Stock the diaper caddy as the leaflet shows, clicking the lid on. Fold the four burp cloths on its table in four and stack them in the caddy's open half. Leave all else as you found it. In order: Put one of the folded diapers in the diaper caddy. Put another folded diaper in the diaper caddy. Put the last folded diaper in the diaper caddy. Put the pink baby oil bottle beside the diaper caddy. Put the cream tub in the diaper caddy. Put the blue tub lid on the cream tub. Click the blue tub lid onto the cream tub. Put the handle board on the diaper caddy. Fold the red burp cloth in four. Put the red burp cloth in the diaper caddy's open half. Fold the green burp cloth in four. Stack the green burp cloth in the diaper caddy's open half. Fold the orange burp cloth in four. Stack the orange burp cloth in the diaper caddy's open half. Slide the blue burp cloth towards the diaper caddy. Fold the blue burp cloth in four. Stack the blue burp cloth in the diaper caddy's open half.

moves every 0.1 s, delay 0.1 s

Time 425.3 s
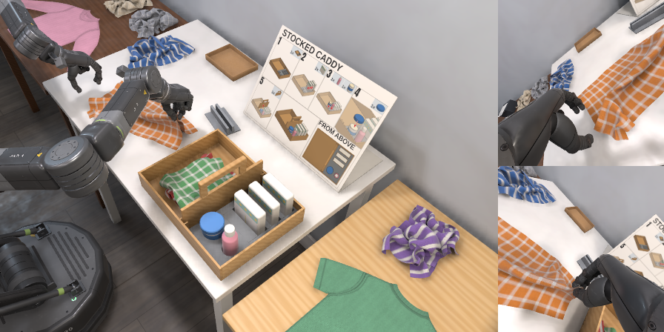C549 R448717487499600499558501582000t515538625i524549625m506550625r490543556l478542551e416664390 L373720526500600500433500426050t515486624i524421625m506420625r490460566l479461560e305667567

L498498510501496500500
hold
hold
L499499500
hold
hold
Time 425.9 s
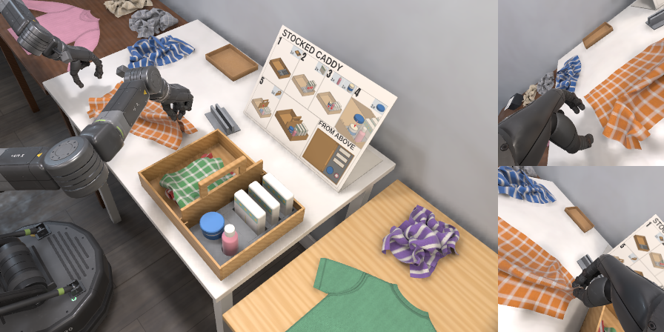C549 R448717487499600499558501582000t515538625i524549625m506550625r490543556l478542551e416664390 L373720530500600501438501422050t515486624i524421625m506420625r490460566l479461560e303667568

L500500500499500500500t500494500i500505500m500506500
L501501500t500488500i500511500m500511500
L503502500499499500500t500488500i500512500m500512500
L504503500499499501500t500497500i500501500m500501500e504499498
L506505500498499501500t501486497i499506499m500507498r500500498l500500498
L507505500498499501500t500498500i500503500m500503500r500500501l501500500
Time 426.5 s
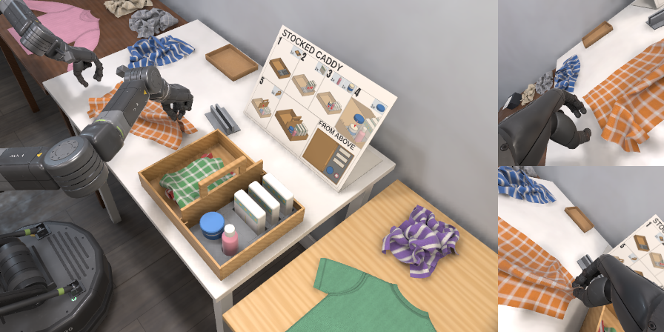C549 R448717487499600499558501582000t515538625i524549625m506550625r490543556l478542551e416664390 L375721530499600499438499421028t515475624i524431625m506431625r490460566l479461560e304668568

L508506501498499501500t500498500r500500501
L508506501498499501500t500492498i500505499m500504499r499500500l501500500
L509506501498499501500t500501501i500501500m500501500r499500500l500500501
L509506500498500501500t500495499i500503499m500503499r500500499l500500499
L508506500498500501500t500506502i500498501m500498501r500500501l500500501
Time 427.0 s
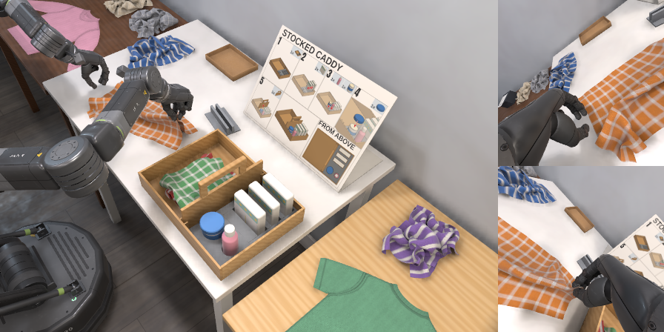C549 R448717487499600499558501582000t515538625i524549625m506550625r490543556l478542551e416664390 L379724530497600496440495420014t515466623i523437625m506436624r490460565l479461559e307670567

L507506500498499501500t500504501
L507506500498499501500
L506507500499499501500
L503508499
L501508498499500500500
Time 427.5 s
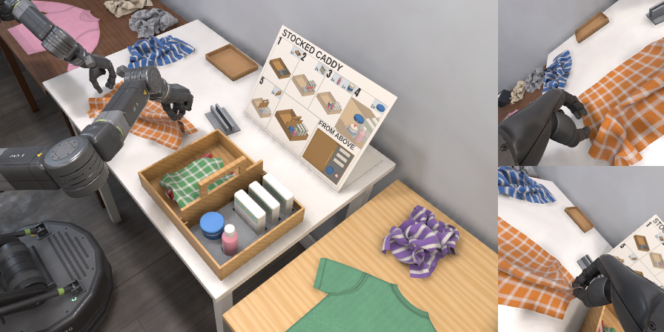C549 R448717487499600499558501582000t515538625i524549625m506550625r490543556l478542551e416664390 L384728530495600492441491420021t515471624i523435626m506435625r490460566l479461560e311672566

L498508497499500500500
L496508496
L496508496
L497507497
L497504498
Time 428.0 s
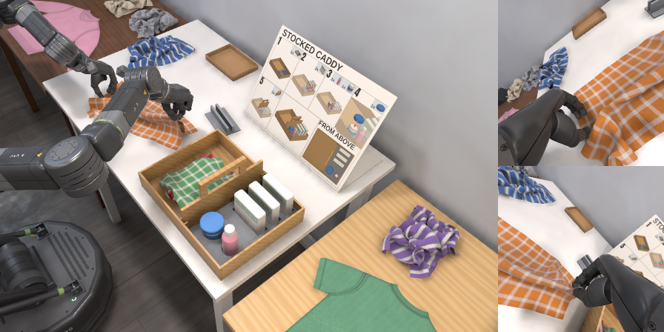C549 R448717487499600499558501582000t515538625i524549625m506550625r490543556l478542551e416664390 L383733529494599492441490420022t515471624i523435626m506435625r490460566l479461560e312675565

L498502498
hold
hold
L498499500
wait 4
L499500500
L499501501
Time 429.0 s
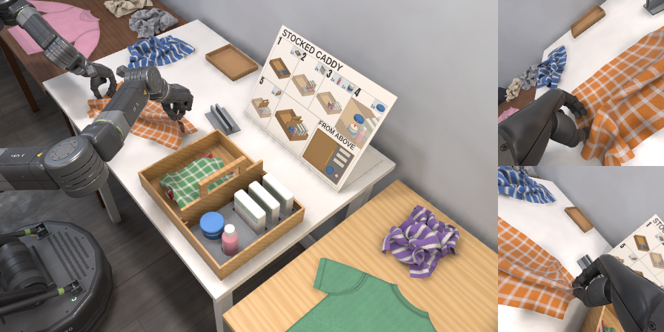C549 R448717487499600499558501582000t515538625i524549625m506550625r490543556l478542551e416664390 L383734528494599492441490420022t515471624i523435626m506435625r490460566l479461560e312676565

L499502501
L498502501
L498502500
hold
L499501500
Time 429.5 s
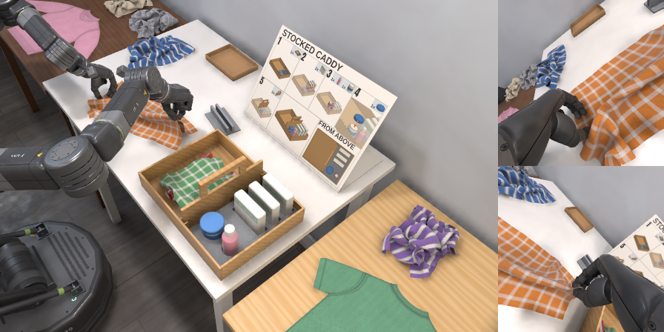C549 R448717487499600499558501582000t515538625i524549625m506550625r490543556l478542551e416664390 L383736528494599492441490420022t515471624i523435626m506435625r490460566l479461560e312677566

hold
hold
hold
Lt500505500i501494500m500495500
Lt500511500i501487500m500489500
Lt500515500i500480499m500485500
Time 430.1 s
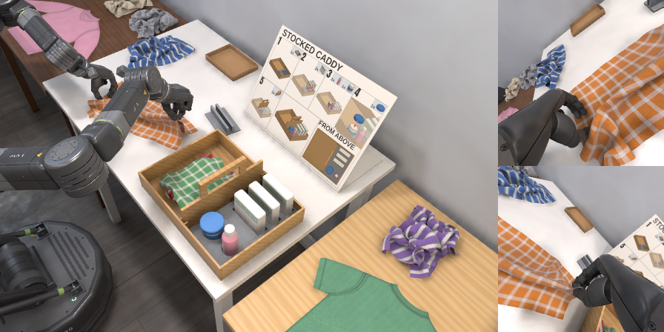C549 R448717487499600499558501582000t515538625i524549625m506550625r490543556l478542551e416664390 L383736528494599492441490420026t515474625i524433625m506432625r490460566l479461560e312677566

Lt500512500i500481499m500487500
Li500485499m500491500
Li500491499m500494500
Li500496500
Li500499500
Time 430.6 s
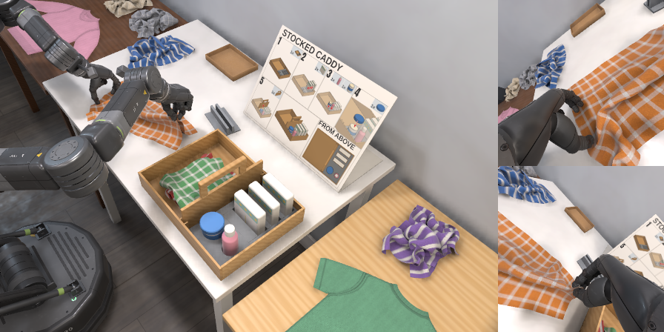C549 R448717487499600499558501582000t515538625i524549625m506550625r490543556l478542551e416664390 L383736528495600492441490420058t515487625i524411624m507417625r490460566l479461560e312677566

Lt500497500
Lt500492499i500505501m500502500r500500499l500500499
Lt501487499i500508501m500505500r500500497l500500497
Lt501484498i500511501m500508500
Lt500507501i500506501m500501501r500500501l500500501
Lt499512501i500503500r500500502l500500502
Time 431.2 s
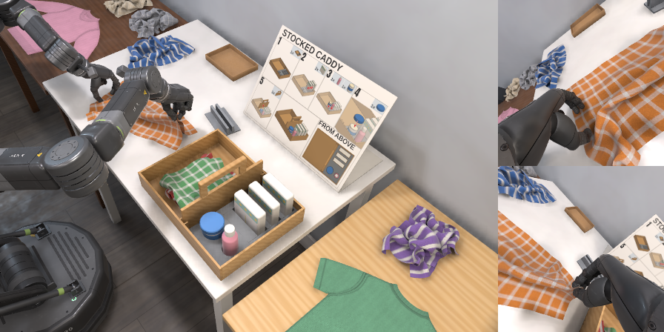C549 R448717487499600499558501582000t515538625i524549625m506550625r490543556l478542551e416664390 L383736528495600492441490420038t516474623i524419625m506422625r490460564l479461557e312677566

hold
Lm500498500
Lm500498500
Li500499500
Lm500497500
L498500500501500500500
L497500499
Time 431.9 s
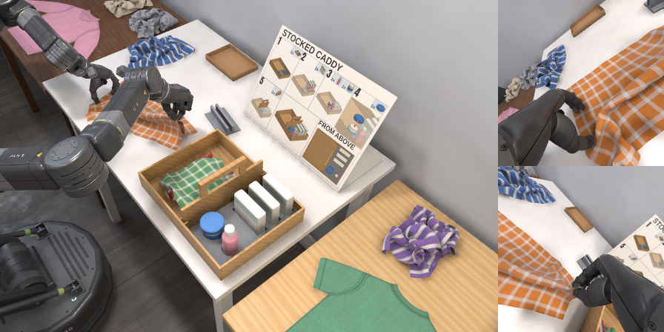C549 R448717487499600499558501582000t515538625i524549625m506550625r490543556l478542551e416664390 L383736528495600492441490420053t515487625i524420625m507419625r490460566l478461560e312677566

L497499498502501499500e501496499
Re499498501 L496499498503501497500m499499501e501496498
L496499498504502497500i501500500e501496498
L496500497505502497500
L496501498504501497500i500499500m500501500
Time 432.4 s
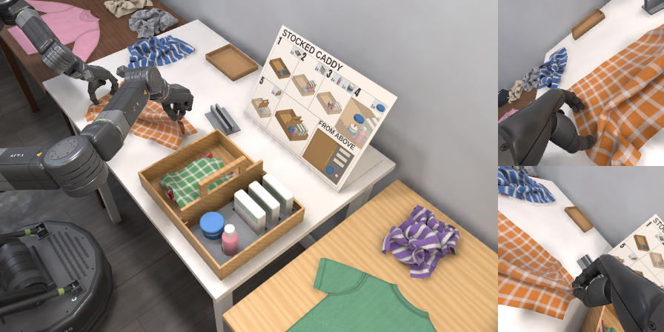C549 R448717487499600499558501582000t515538625i524549625m506550625r490543556l478542551e416664390 L382736527497600497439496421054t515487625i524419625m506417626r490460566l478461560e313675565

L497502498503501497500i499500500
L498501500
L498501500m501502500
hold
Lm501501499
hold
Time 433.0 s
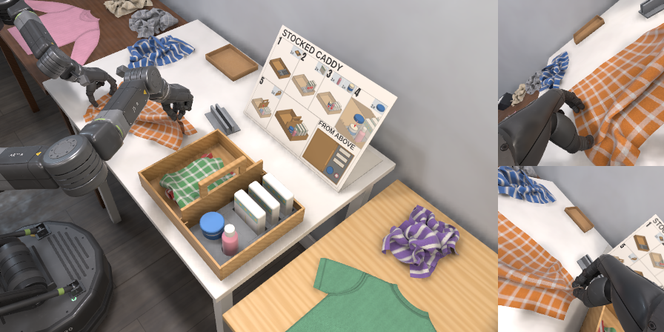C549 R448717487499600499558501582000t515538625i524549625m506550625r490543556l478542551e416664390 L382737527501600501438501422053t515487624i523419625m507419625r490460566l478461560e313675565

hold
Lt500497500i500503500m499503500
Lt500495500i500505500m499504501
Lm500504501
Li500505500m500505500
Lt500496500i500505500m500505500
Lt500496500i500505500m500505500
